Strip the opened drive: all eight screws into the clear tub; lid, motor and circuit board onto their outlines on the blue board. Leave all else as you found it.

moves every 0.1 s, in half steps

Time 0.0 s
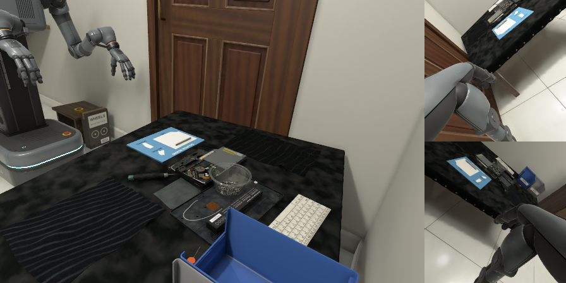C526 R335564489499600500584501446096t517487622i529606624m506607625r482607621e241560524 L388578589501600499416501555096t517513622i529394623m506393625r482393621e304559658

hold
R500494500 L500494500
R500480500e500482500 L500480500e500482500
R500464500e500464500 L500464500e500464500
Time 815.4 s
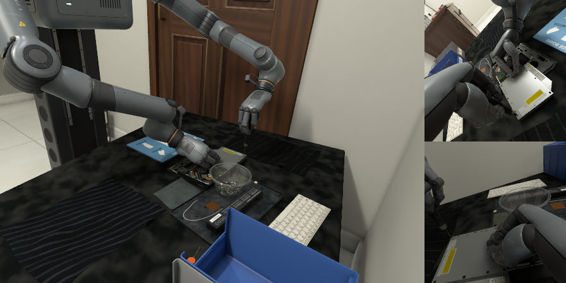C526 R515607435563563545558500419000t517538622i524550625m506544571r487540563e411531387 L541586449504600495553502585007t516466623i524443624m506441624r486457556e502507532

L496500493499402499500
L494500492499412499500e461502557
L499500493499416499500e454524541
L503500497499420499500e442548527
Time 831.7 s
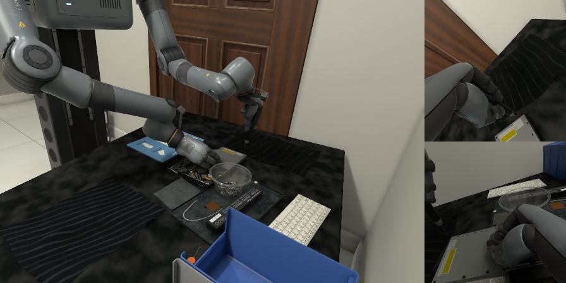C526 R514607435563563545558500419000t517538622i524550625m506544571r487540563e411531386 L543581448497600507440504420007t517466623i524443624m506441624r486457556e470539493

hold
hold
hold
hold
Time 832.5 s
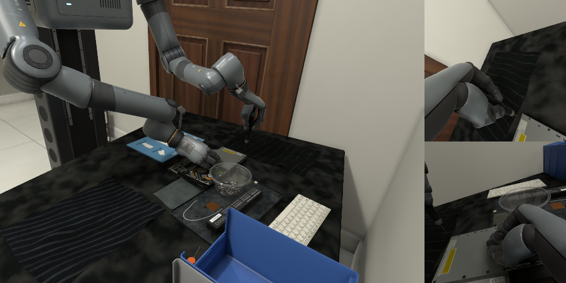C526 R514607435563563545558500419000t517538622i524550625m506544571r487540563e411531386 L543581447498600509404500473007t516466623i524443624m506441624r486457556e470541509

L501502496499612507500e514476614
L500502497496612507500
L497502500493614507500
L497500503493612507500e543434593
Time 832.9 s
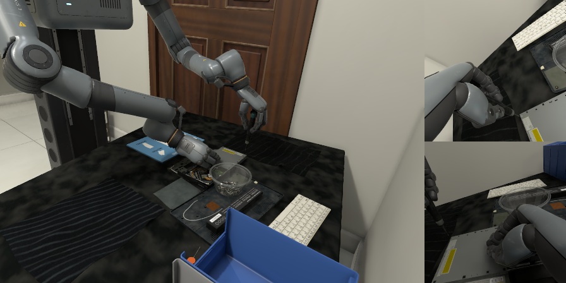C526 R515607435563563545558500419000t517538622i524550625m506544571r487540563e411531386 L542582447501600508416496554007t516466623i524443624m506441624r486457556e474533532

L501498504493608504500
L506498506493602504500
L503498503492596506500
L499498496493594507500
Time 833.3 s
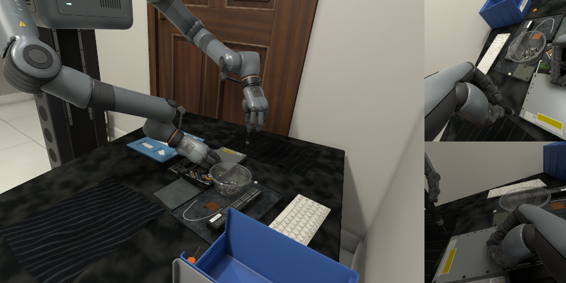C526 R515607435563563545558500419000t517538622i524550625m506544571r487540563e411531387 L542583448502600503475497597007t516466623i524443624m506441624r486457556e488516543

Ri500502500 L497498494494594506500
L499498496493594504500
L497500500492596506500
L500502503493604507500
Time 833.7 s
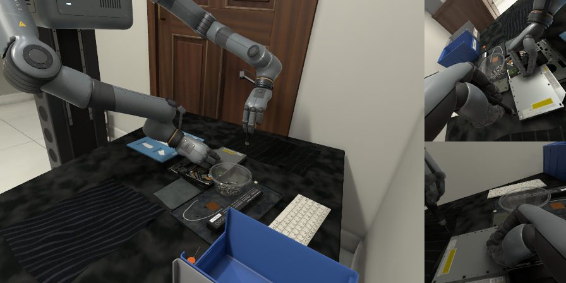C526 R514607435563563545558500419000t517538622i524550625m506544571r487540563e411531387 L542583448500600499545501589007t516466623i524443624m506441624r486457556e500509535

L504502507493610507500
L503500506493612504500
L501500504492610503500
L500500503493612501500
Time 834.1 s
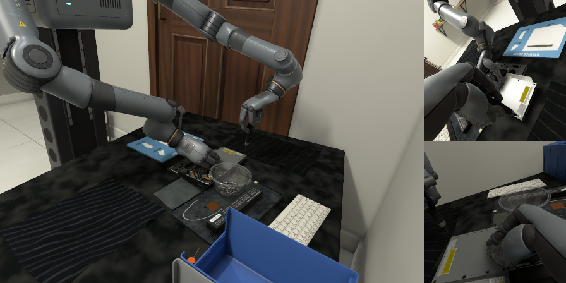C526 R515607435563563545558500419000t517538622i524550625m506544571r487540563e411531386 L542584449496600495596505527007t516466623i524443624m506441624r486457556e507509512

L500502503494604497500
L500504503496572496500
L497504503497542497500
L497504503500518497500
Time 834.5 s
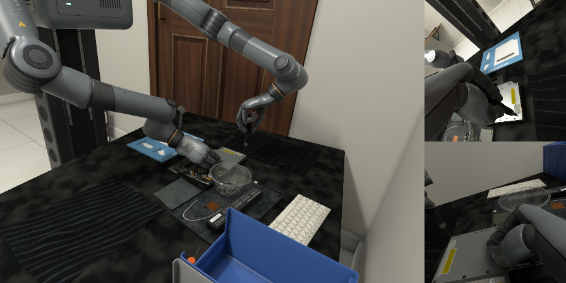C526 R514607435563563545558500419000t517538622i524550625m506544571r487540563e411531387 L542585450496600494598503479007t516466623i524443624m506441624r486457556e509507500

L500504500
L500504500
hold
hold
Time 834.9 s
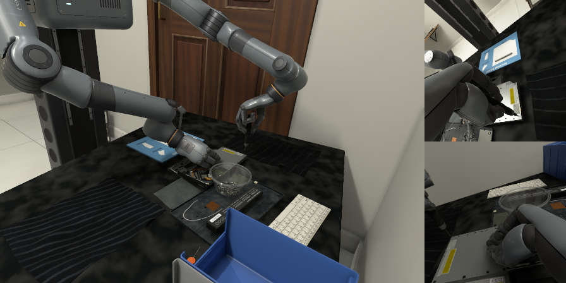C526 R515607435563563545558500419000t517538622i524550625m506544571r487540563e411531387 L542585450496600495598503479007t516466623i524443624m506441624r486457556e508507500

hold
hold
L499498499
L499496499
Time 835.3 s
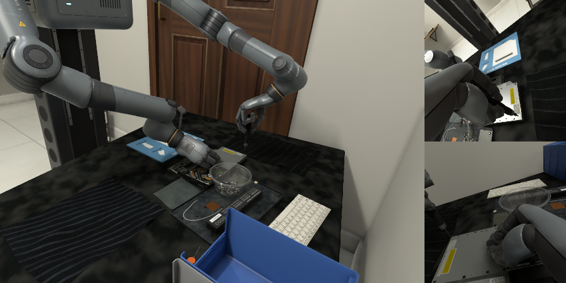C526 R515607435563563545558500419000t517538622i524550625m506544571r487540563e411531387 L542585450496600495598503479007t516466623i524443624m506441624r486457556e508507500

L499498499
L500504500
hold
hold
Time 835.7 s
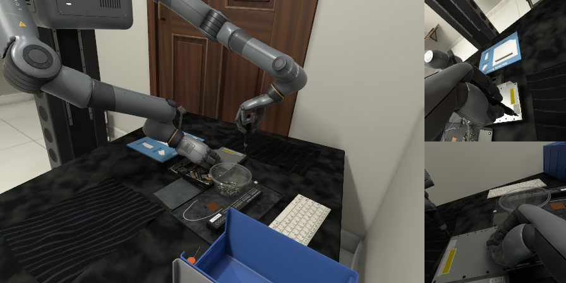C526 R515607435563563545558500419000t517538622i524550625m506544571r487540563e411531387 L542585450496600495598503479007t516466623i524443624m506441624r486457556e508507500

hold
hold
hold
hold
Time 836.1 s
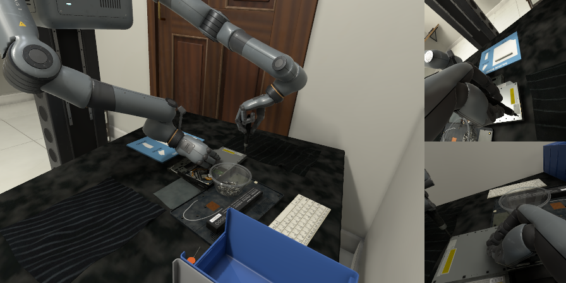C526 R515607435563563545558500419000t517538622i524550625m506544571r487540563e411531387 L542585450496600495598503479007t516466623i524443624m506441624r486457556e508507500

hold
hold
hold
L500502500499482501500
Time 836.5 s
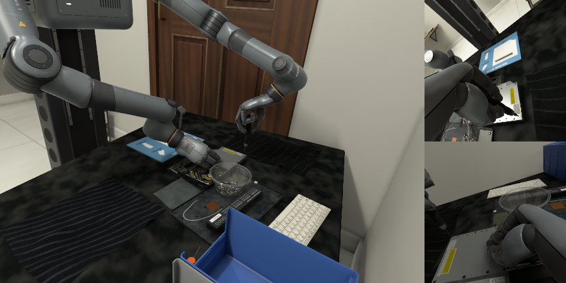C526 R515607435563563545558500419000t517538622i524550625m506544571r487540563e411531387 L542585450496600495598503479007t516466623i524443624m506441624r486457556e508507500

L500502500500460503500e500500528
L499502501501442501500
L499502501500430500500
L496502501500426500500
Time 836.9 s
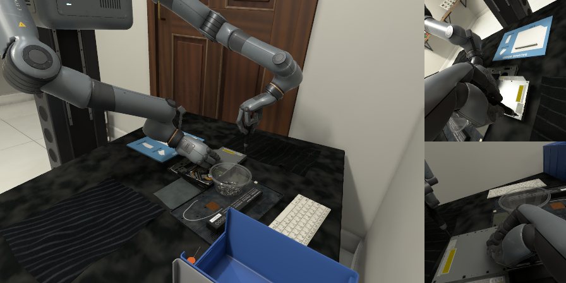C526 R514607435563563545558500419000t517538622i524550625m506544571r487540563e411531386 L541586450498600494597503526007t516466623i524443624m506441624r486457556e508509510

L497500500500422500500
L497502500500422500500
L496502499500424500500
L497500497500424500500e468498575
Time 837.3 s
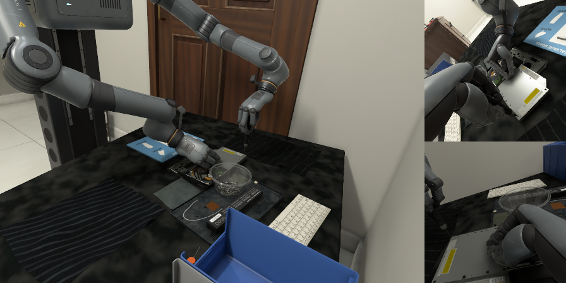C526 R515607435563563545558500419000t517538622i524550625m506544571r487540563e411531386 L541585449502600494566503575007t516466623i524443624m506441624r486457556e502511527

L497500497499424499500
L499500496499424499500
L499502496500424500500
L499502496501432499500
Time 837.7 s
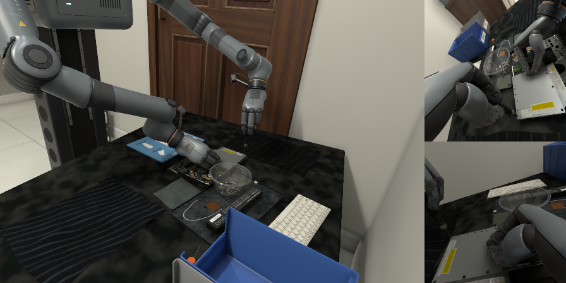C526 R515607435563563545558500419000t517538622i524550625m506544571r487540563e411531387 L540585449505600497515503599007t516466623i524443624m506441624r486457556e495510541

L499500496500436497500
L500500497499438499500t506465483e459528524
L501500499499438499500
L501502499500434497500
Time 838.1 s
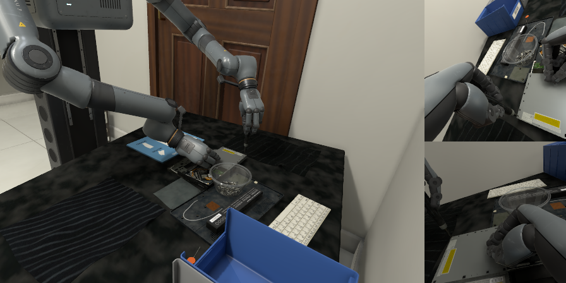C526 R514607435563563545558500419000t517538622i524550625m506544571r487540563e411531386 L540585448506600499469503595007t516466623i524443624m506441624r486457556e487515546

L501502499501428499500
L503500497501424499500e419584460
L501500496501422499500
L501502496503424497500
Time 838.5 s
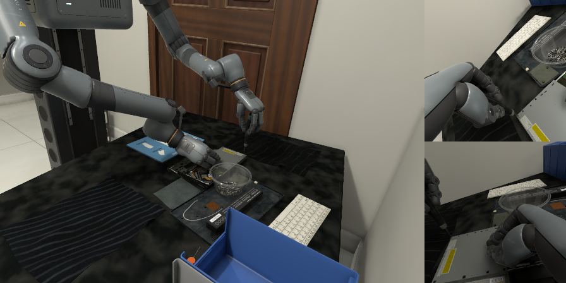C526 R514607435563563545558500419000t517538622i524550625m506544571r487540563e411531387 L541584447505600502423503563007t517466623i524443624m506441624r486457556e471531539

L503502497503424497500
L503502497501422499500
Ri500502500 L503502497501422499500
L500502497504422499500
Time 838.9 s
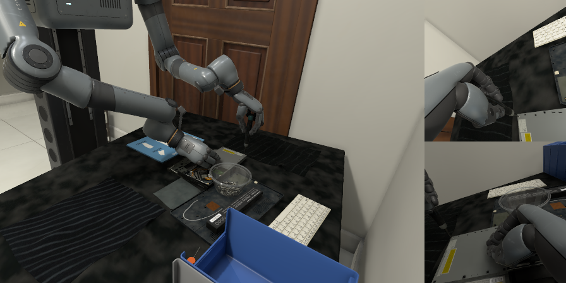C526 R514607435563563545558500419000t517538622i524550625m506544571r487540563e411531387 L541584447504600505401503511007t517466623i524443624m506441624r486457556e462541523

L500502497504424499500
L501502499503424500500e509506422
L501500499503422500500e533496435
L503498500503422500500e545488440
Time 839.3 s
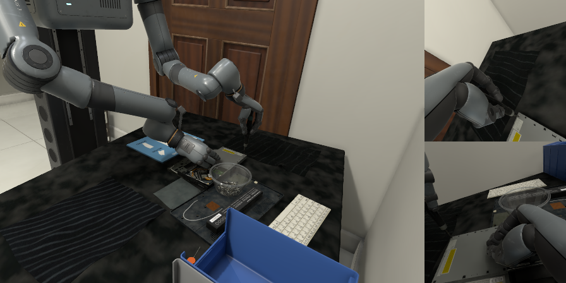C526 R514607435563563545558500419000t517538622i524550625m506544571r487540563e411531386 L542584447500600506411503455007t517466623i524443624m506441624r486457556e463543506

L504498501503424500500
L504492501503436500500
L501488499501452501500
L501484501500472500500
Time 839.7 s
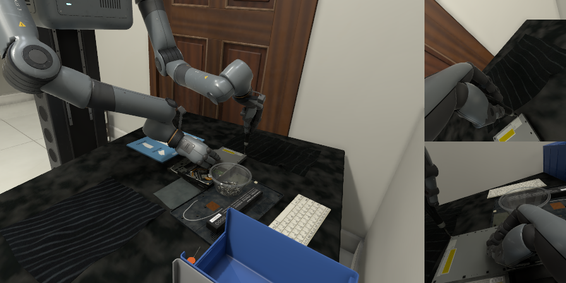C526 R514607435563563545558500419000t517538622i524550625m506544571r487540563e411531386 L542582447497600506438503421007t517466623i524443624m506441624r486457556e468540493

L501484504
L501490504
L501496501
hold
hold
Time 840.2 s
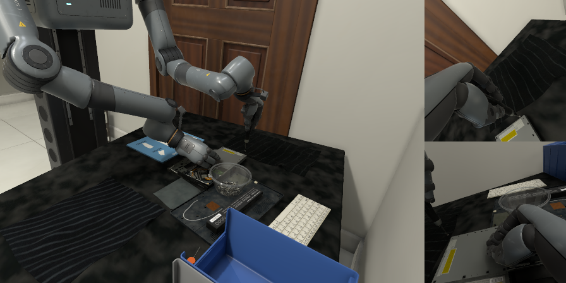C526 R515607435563563545558500419000t517538622i524550625m506544571r487540563e411531386 L543581448497600506440503420007t517466623i524443624m506441624r486457556e469540492

R500496500 L500494500
R499488501 L500490497503500500500
R499488501 L500492497
R500494500
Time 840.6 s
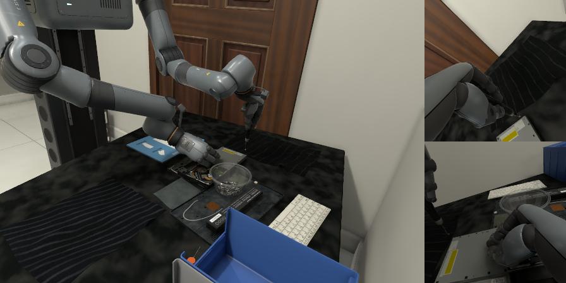C526 R514606435563563545558500419000t516538622i524550625m506544571r487540563e411531385 L543579448498600507440504420007t517466623i524443624m506441624r486457556e469540492

hold
Ri500502500
R500498500 L500498500500502500500
R500488500503500497500t500498500i500506501m500500501r500500501 L497492494500510500500
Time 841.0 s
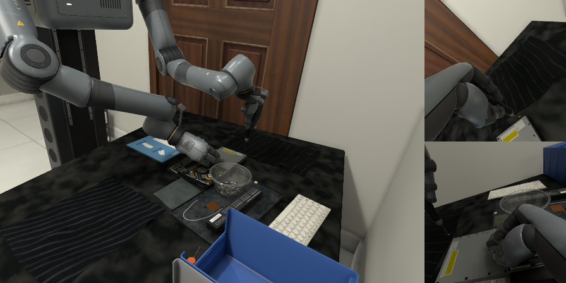C526 R514605435563563545558500419000t515537622i524549624m506544571r487540563e411530385 L543579448498600508438504421007t517466623i524443624m506441624r486457556e469540492

R499476499506500491500t500492501i501513502m500500503r500500503 L494486489500518500500
R499458496510500487500t501489501i502518502m500500504r500500504 L494488492500514500500
R499442493513500484500i502518501 L497492494500512500500e503500514
R503448477511500486500i501509499 L490484476500540500500e500504531
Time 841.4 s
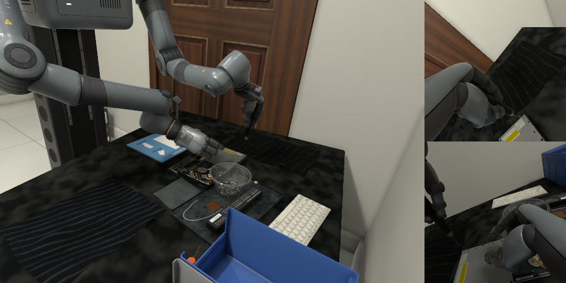C526 R514595434569553550558500419012t516527623i525566626m506544575r487540567e407530381 L542576445499600508428505431007t517466623i524443624m506441624r486457556e469540494

R507462459508500489500t500499500i500502499 L478470454499574501500e498508551
R512476439504502493500t500501500i500498499 L471462441499596501500e502504564
R515488425 L470462437499606501500e509498568
R516496418500502500500 L467464434499610501500e518492568
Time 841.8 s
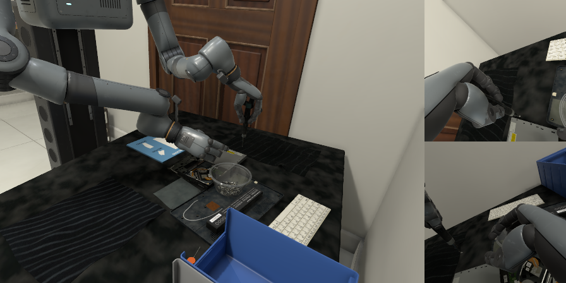C526 R517590422571549550557500418011t516527623i525565625m506544575r487540567e404527374 L536569434503600507401504486007t517466623i524443624m506441624r486457556e470541507

R516498421t500501500i500499500 L467464434499610501500e527484561
R515498422499502501500 L467466434499610501500e539476552
R513496426i500499500 L467470431497610503500e551468539
R509498448t500501500 L467478428497610503500
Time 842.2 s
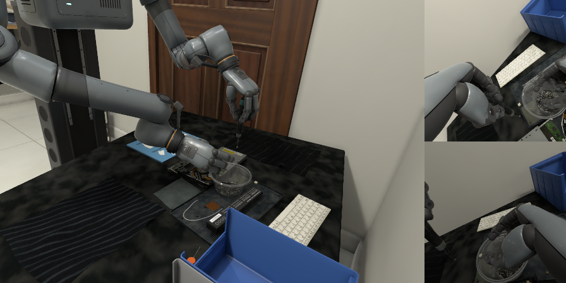C526 R520590405572550549557500418010t516528623i525564625m506544575r487540567e404522368 L529563420507600503423503563007t517466623i524443624m506441624r486457556e478536517

R508498466500502500500 L465482424497610503500
R504500484 L468486427497604503500
L474490435497590503500
L483502455497564503500
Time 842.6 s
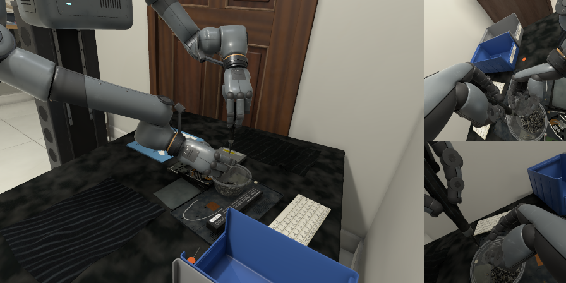C526 R521590400572550549556500417009t517529623i525564625m506544575r487540567e404521367 L521561403507600497494503600007t517466623i524443624m506441624r486457556e493526515

L491512475496536501500
L497522489499516501500
L500524497
L501518499
